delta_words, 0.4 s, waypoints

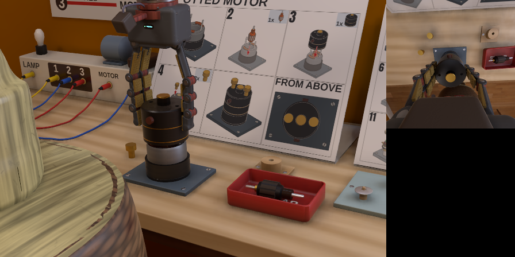R -60 298 848, 0 100 -1, 85 0 -53, 74. Camera 411, -2 36 93, 100 5 0

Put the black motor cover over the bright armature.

R down 7 away 1 tipaway 0 close 10
